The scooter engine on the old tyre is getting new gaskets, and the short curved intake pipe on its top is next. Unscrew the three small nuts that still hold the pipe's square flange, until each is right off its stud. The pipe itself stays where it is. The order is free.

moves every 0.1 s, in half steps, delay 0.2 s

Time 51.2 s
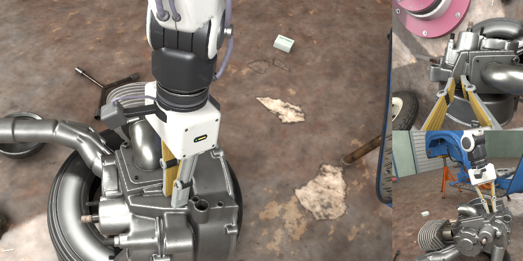C553 R504636325503598479451519585017

R498494500
R496486501
R482470502498502499500
R466458504498504499500
R438456506497512497500
R413464512496516493500
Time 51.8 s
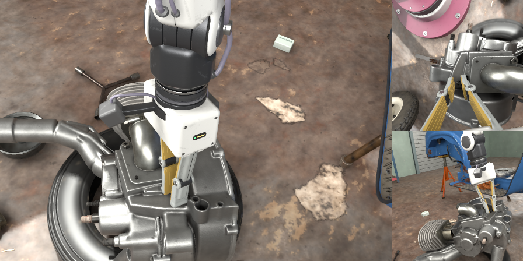C553 R503634326503598479451520585018

R396480522495522489500
R395494535496524484500
R412508556500524482500
R435518573504522481500
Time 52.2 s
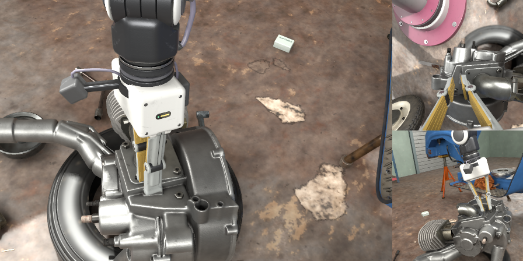C553 R489628328505597477460523589018

R457526586507520478500
R473532586507522478500
R487530575506532480500
R498528560504544481500
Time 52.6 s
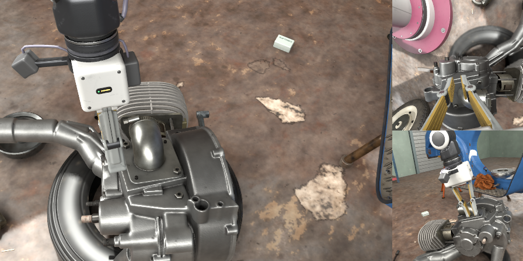C553 R478631339514596477474526593018

R505522540504564483500
R510520526506580480500
R512514516506592480500
R513512511505592478500
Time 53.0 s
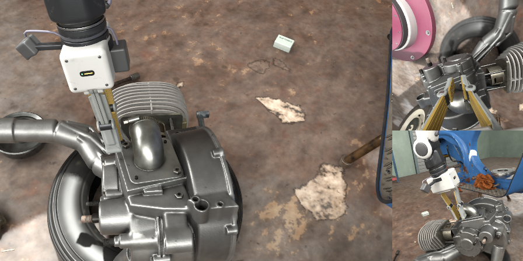C553 R478635349518595474502526597018

R510508506504578483500
R507506504503558487500
R505504503503534493500
hold
